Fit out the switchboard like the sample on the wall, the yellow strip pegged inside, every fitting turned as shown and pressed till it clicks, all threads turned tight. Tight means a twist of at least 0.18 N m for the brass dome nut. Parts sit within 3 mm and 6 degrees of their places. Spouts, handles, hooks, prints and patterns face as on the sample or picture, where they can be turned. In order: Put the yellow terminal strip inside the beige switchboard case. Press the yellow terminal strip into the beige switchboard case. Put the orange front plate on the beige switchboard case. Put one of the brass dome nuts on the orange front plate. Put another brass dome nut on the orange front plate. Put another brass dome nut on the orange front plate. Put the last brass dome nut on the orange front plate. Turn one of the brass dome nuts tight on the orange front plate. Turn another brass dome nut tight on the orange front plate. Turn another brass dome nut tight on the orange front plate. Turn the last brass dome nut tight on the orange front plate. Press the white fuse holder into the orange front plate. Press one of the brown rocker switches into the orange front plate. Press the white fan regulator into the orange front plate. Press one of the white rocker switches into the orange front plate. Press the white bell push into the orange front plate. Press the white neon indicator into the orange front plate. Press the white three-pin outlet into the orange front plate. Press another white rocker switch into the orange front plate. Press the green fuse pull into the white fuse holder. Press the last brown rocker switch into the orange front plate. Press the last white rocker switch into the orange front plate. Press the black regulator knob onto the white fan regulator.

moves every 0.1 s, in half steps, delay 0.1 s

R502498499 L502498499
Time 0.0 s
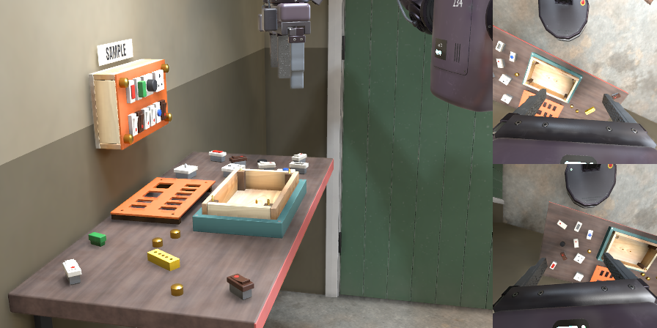C516 R518546603500600500511500401110e568466659 L518540514500600500511500401110e584460476

R502498501
R503498505
R501494511499500502500
R501492519 L504500501
R501488525498500501500
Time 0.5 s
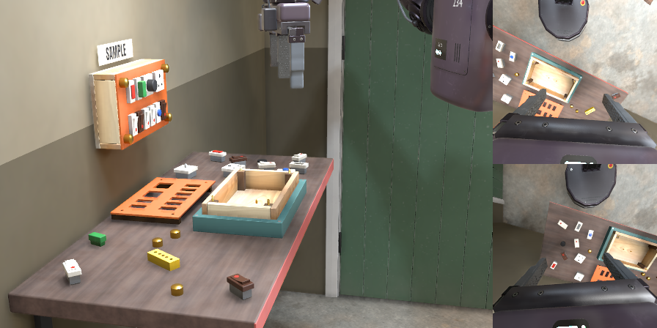C516 R517546604500600500511500401110e569466659 L517540514500600500511500401110e584460476

R501486532495500503500
R502484536494500505500e526500525
R502484540494500505500e530498524
R503482545494498505500e531504528
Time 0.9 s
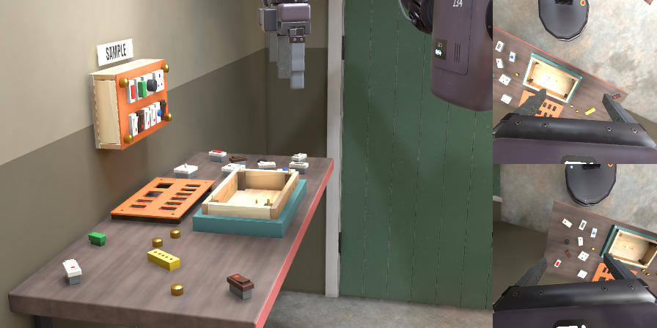C516 R517543611498600497511497401110e574467665 L518540514500600500511500401110e583460476

R507484548493496504500e534512533
R510486549491496503500e537516536
R513488548489496503500e540520539
R515490546486494504500e542524540
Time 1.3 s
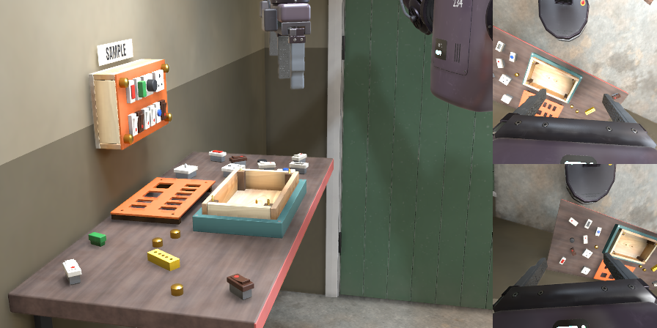C516 R518540622495599490513491401110e583470673 L518540514500600500511500401110e583460476

R518494543486490506500e542532540
R520498539486488506500e540538539
R519504535484488506500e537542536
R517508528483484507500e534542531
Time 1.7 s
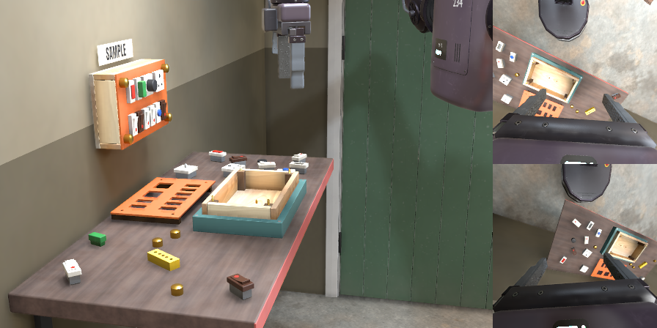C516 R521539632492597478521481404110e593477683 L518540514500600500511500401110e583460476

R516512524484482510500e531546528
R513516520486480511500e526546525
R510522516486478511500e519546520
R507526511488476513500e516546517
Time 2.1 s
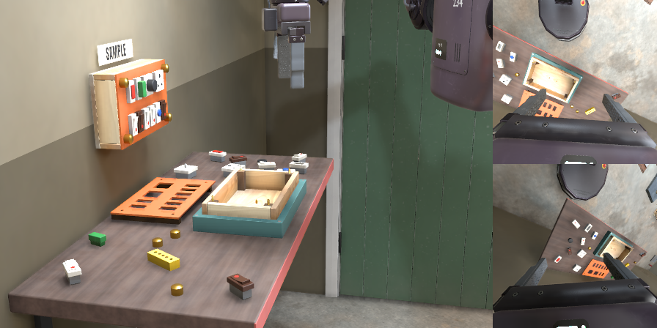C516 R524542638489593465535471411110e601489690 L518540514500600500511500401110e583460476

R505528506490474514500e510548516
R504530499492472514500e501546511
R503534490491470516500
R501534482490466518500e492550506
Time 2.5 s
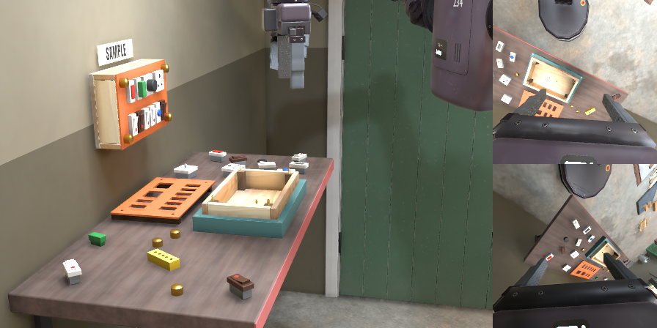C516 R525548639488588454556468423110e603501694 L518540514500600500511500401110e583460476

R502534473493462517500e482546505
R502534465495460517500e471548500
R501534456494458519500e469552499
R500530452496456520500e462554495
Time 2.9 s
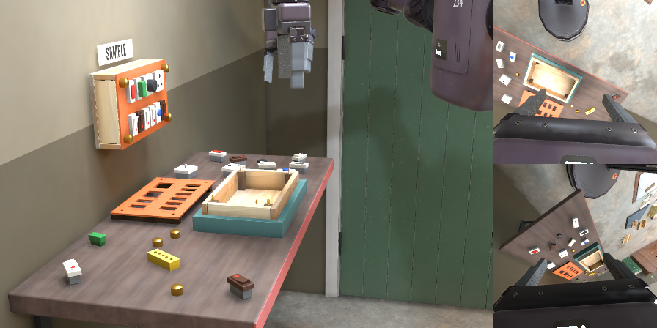C516 R524556634491583446579473445110e600510694 L518540514500600500511500401110e583460476

R500526450498454520500e457540491
R500522446499452523500e453526488
R500522446501452523500e452518488
R501520448504452522500e451512483
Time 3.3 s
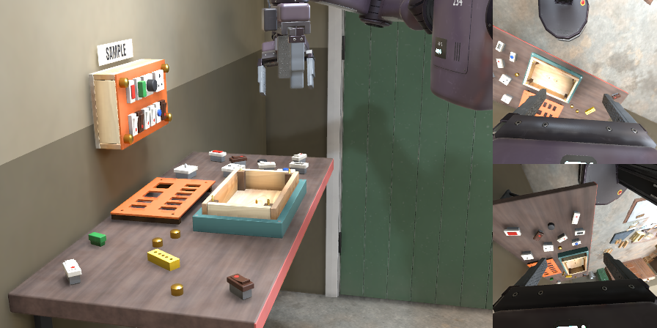C516 R523563623498581442596486477110e592518693 L518540514500600500511500401110e583459476

R501518454506452523500e449504483
R502516459508452521500e448494480
R501514463510452522500e451490477
R501514469510452522500e450486479
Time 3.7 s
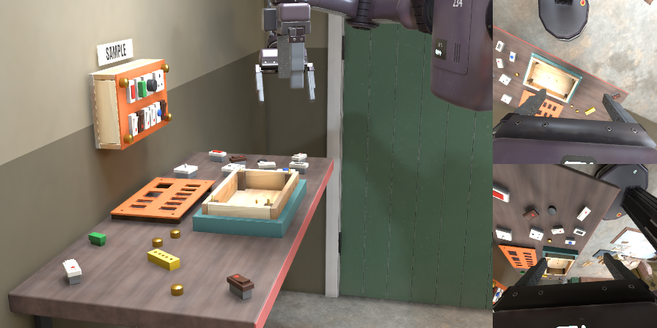C516 R522567613505584446599503514110e581518689 L518540514500600500511500401110e583460476

R501512475513452520500e453480475
R499510483515456519500e456470479
R499510489515458519500e464470475
R497508495515460519500e470468476
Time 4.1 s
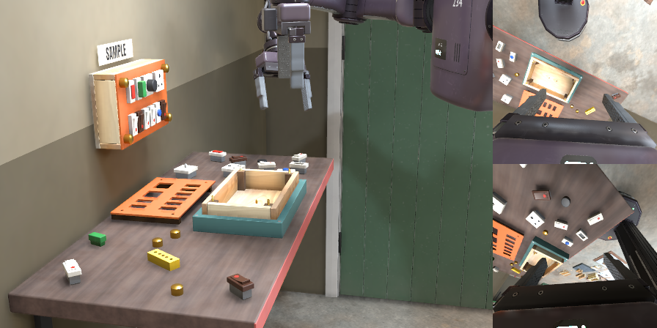C516 R522570607510590457586514549110e572514684 L518540514500600500511500401110e583460476

R495506503516462515500e471466479 L502498499
R493502508519464514500e473460477
R492502512519466514500e477464479
R491500516517470513500e485462481
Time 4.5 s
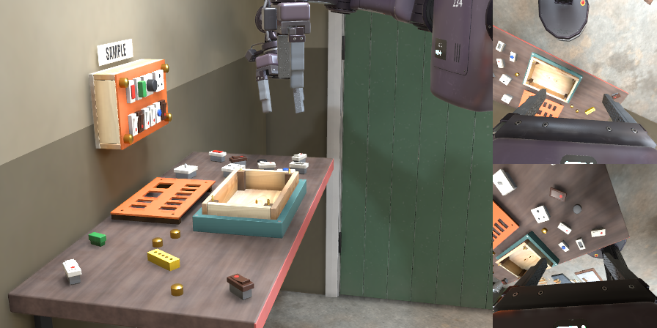C516 R520572608509595472565516574110e566506680 L517540514500600500511500401110e584460476

R492498519516474511500e487466481
R492496520516476509500e489466482
R491494522516478509500e491468483
R491492522514482508500e494472486
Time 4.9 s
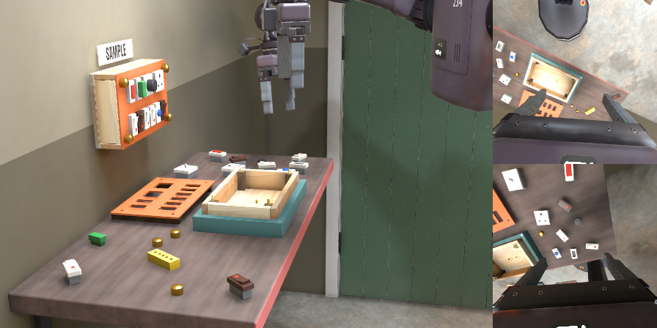C516 R518572612505599486546510588110e564498676 L518540514500600500511500401110e583460476

R494494519513484506500e494476486
R493494517511486505500e494478486
R493494515510490503500e495482488
R497494511508492502500e497484491
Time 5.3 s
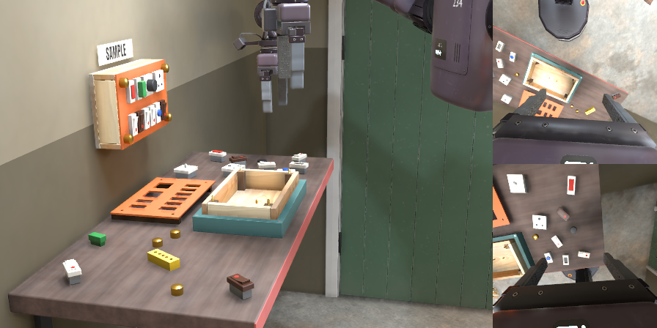C516 R516571617501600496534503594110e563493674 L518540514500600500511500401110e583460476

R500494508506494502500e496490493
R501496504e497494495
hold
hold
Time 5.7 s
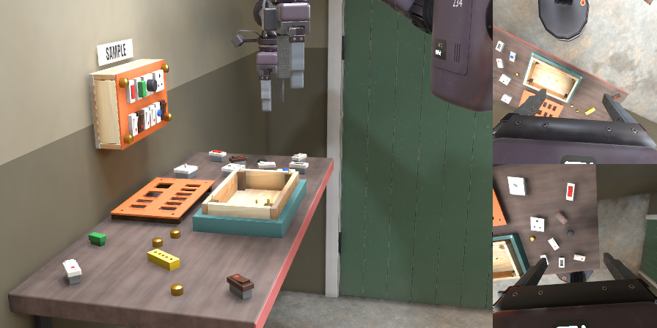C516 R515570619500600500530500595110e563490673 L518540514500600500511500401110e583460476

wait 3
R504498499
R505496497
hold
hold
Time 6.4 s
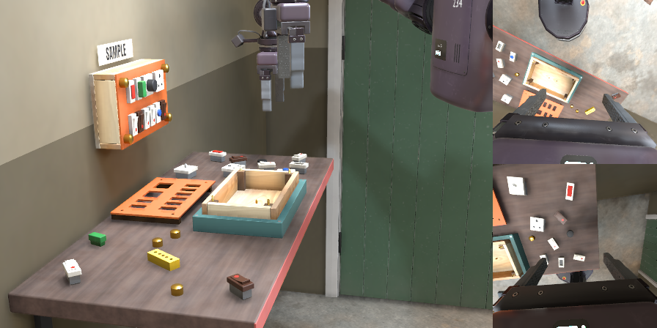C516 R515570619500600500530500595110e563490673 L517540514500600500511500401110e584460476

hold
R502496499 L502496499
R502486499e497486497 L502486499e495488503
R502474501e497474497 L502474499e495474503
R504470499e496470499 L504470499e495470503
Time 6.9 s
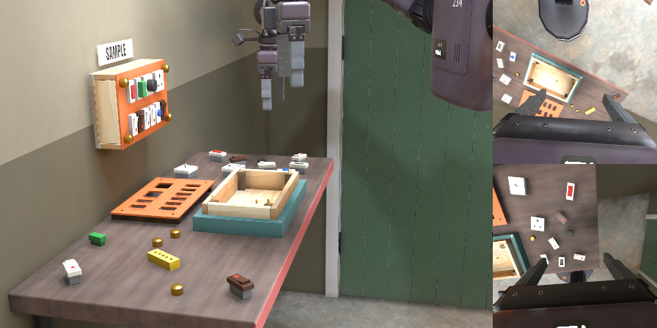C516 R515569619501600500530500595110e563489673 L517539514500600500511500401110e584459476

R504480499e497480497 L504482499e493482502
hold
hold
hold
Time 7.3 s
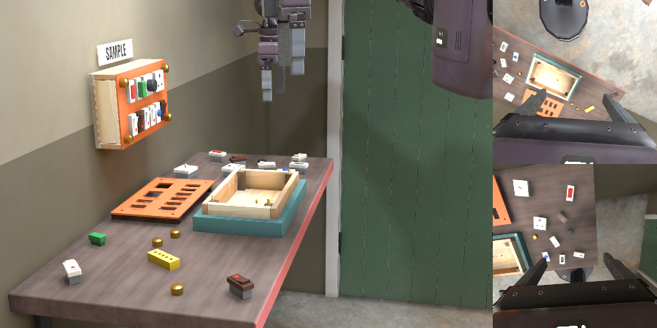C516 R515564619500600500530500595110e563485673 L518535514500600500511500401110e583454476

hold
hold
B502503498
B506510490
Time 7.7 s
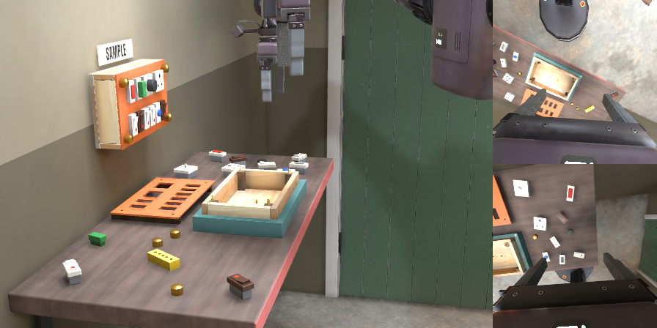C516 R515565619500600500530500595110e563485673 L517535514500600500511500401110e583454476

B513520479
B520531469
B526540462
B530546455
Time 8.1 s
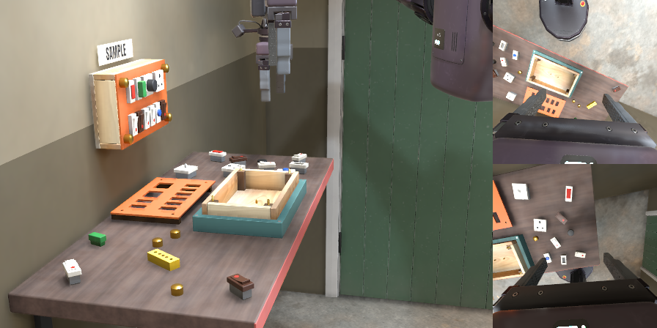C516 R514564618500600499535500594110e565485668 L511534513500600499505499400110e574455470

B533550450
B535552448
B534551449
B532547451
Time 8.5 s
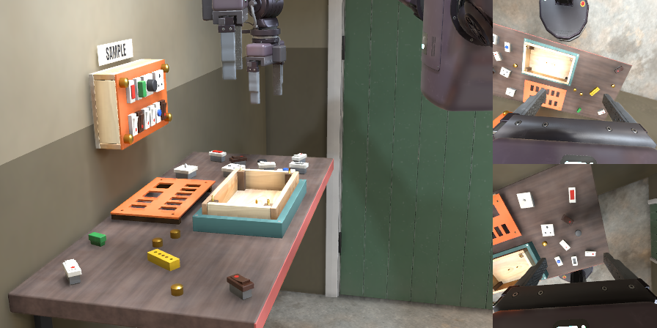C516 R510564611500600500549500587110e569485655 L491535508500600500490500400110e547455458

B529543456
B524537463
B518528472
B511518482
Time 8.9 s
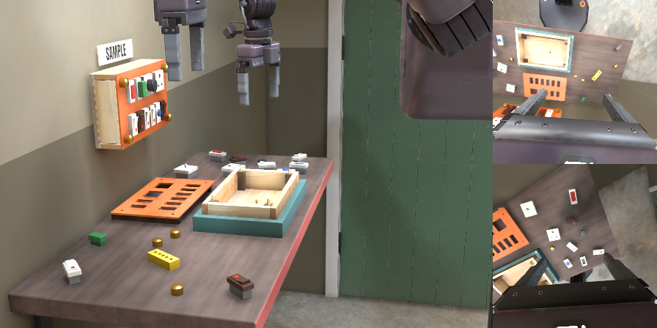C516 R506565607501600500560500580110e570485642 L473535508501600500476500403110e522454450

B505507493
hold
hold
hold
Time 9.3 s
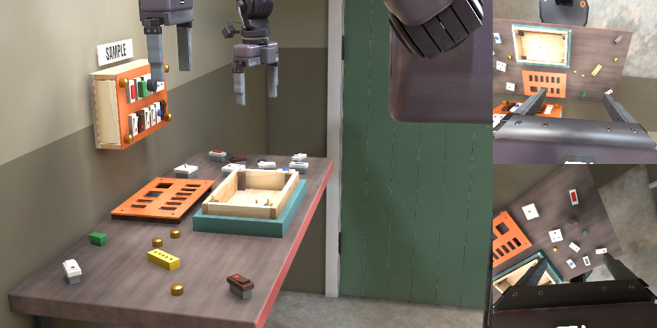C516 R505564607500600500563500578110e571485640 L469535508500600500473500404110e516454448

hold
hold
hold
hold
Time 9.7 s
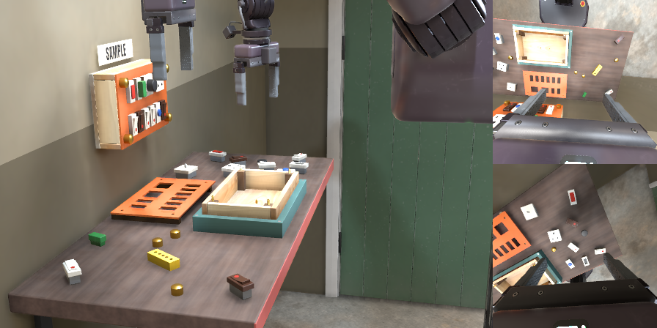C516 R505565607500600500563500578110e570485640 L469535509500600500473500404110e516454449

hold
L504508495500510500463
L500522487500524500500
L497542476500546500500
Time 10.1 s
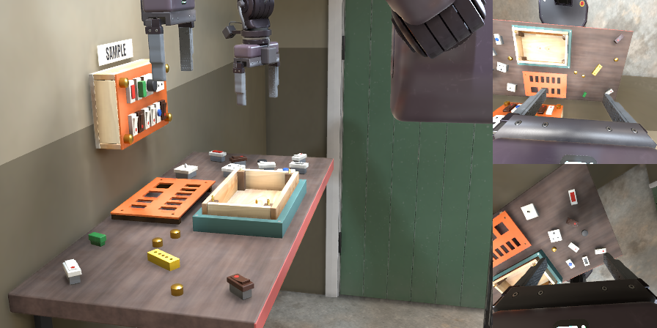C516 R505564607500600500563500578110e570485639 L469535508500600500470500404110e516455448

L496558465500566500500e482524476
L494568457502584501500e475538465
L495574453502594501500e470550460
L496576451500596500500e474552463
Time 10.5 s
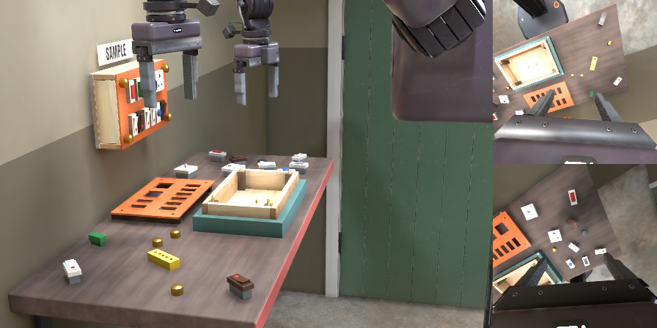C516 R505565607500600500563500578110e570485639 L467547502500600500429500429073e513460442

L495576453499598502500e475554465
L495576455499598502500e477556466
L495576455500598500500e481558467
L495576455500598500500e483562468
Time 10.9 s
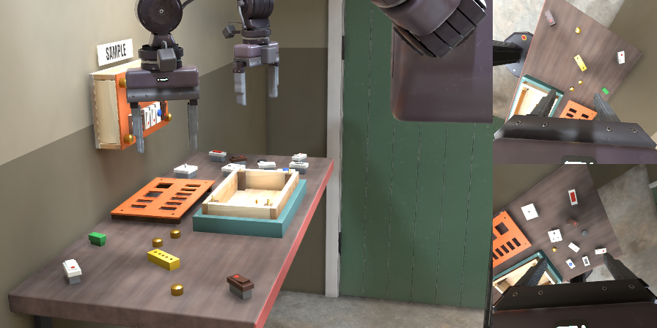C516 R505564607500600500563500578110e570485639 L466565492500600500400500496073e508472433

L494574457500592500500e486560471
L496574463500574500500e485560479
L498574472499556502500e488554484
L500570485499534502500e487546494
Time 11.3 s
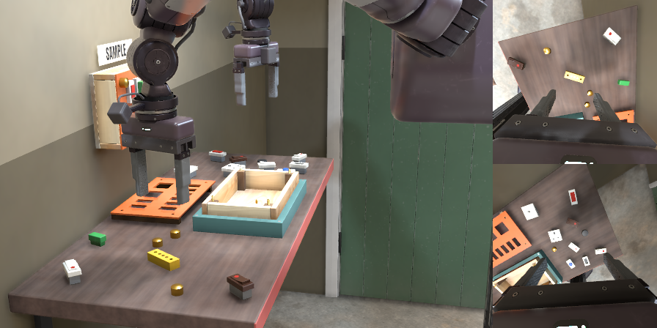C516 R505564607500600500563500578110e570485639 L464582482501600500419501559073e505485426

L502562494500514500500e485546502
L501544498500504500500e489534501
L502528499
L502510501
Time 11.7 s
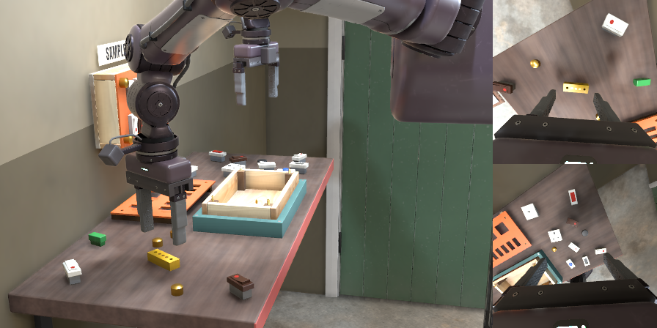C516 R505564607500600500563500578110e570485639 L464596480501600500430501571073e502495425

hold
L502498501
hold
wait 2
L502498499
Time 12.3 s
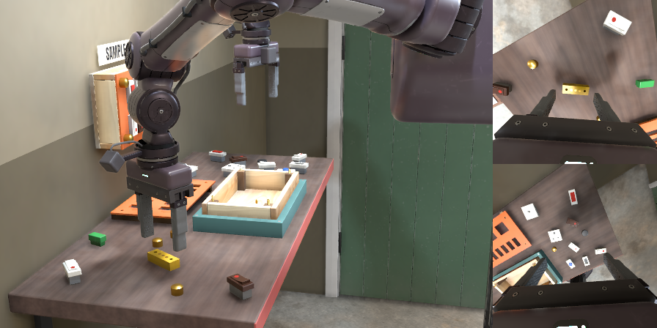C516 R505564607500600500563500578110e570485639 L464598480501600500430500571073e502495426

L504496499
hold
L502498499
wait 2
L500506500
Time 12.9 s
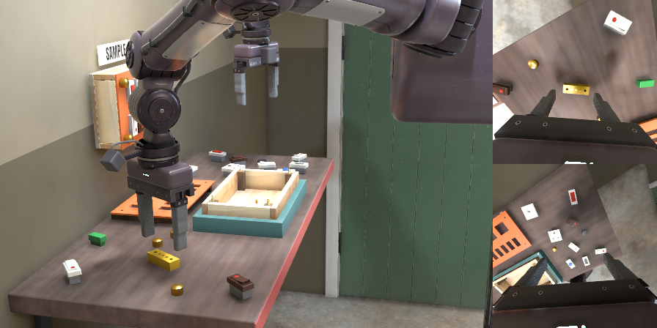C516 R505564607500600500563500578110e570485639 L464597480500600500430500571073e502495425

L498516499
L498528499501500502500
L500536500
L501530498e492526506
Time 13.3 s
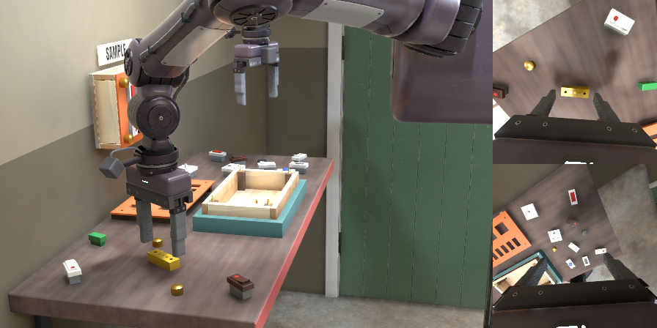C516 R505564607500600500563500578110e570485639 L464601480500600500430500571073e501497426

L502518499e496522501
L502508499500500500500e498512501
Le496506505
hold
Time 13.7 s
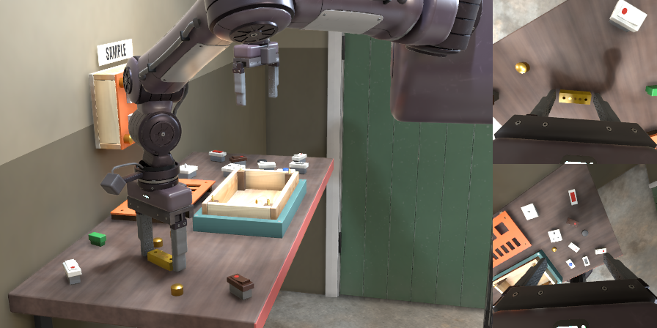C516 R505565607500600500563500578110e570485639 L463606480500600500430499571073e501501426

L502498501500500500460
L502500499500500500460
L502498499500500500460
hold
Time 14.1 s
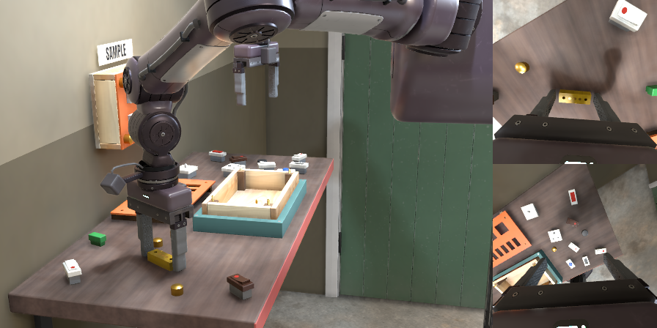C516 R505564607500600500563500578110e570485639 L463606480500600500430500571073e501501426

L502498501500500500460
L502498501500500500490
L502498499500500500490
L502498499500500500490
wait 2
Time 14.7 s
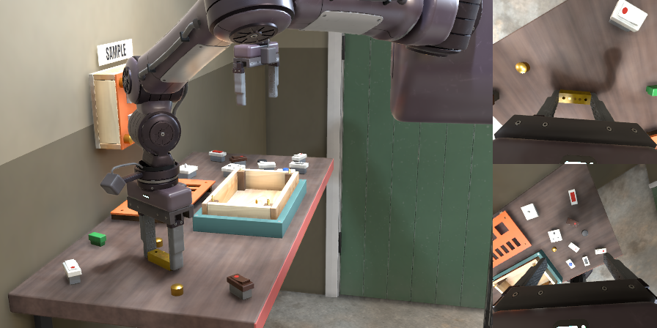C516 R505564607500600500563500578110e570485639 L464606480500600500430500571058e501501426

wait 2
L508490509500506500500
L515476521500512500500
L526454539499520502500
L537436557500528500500
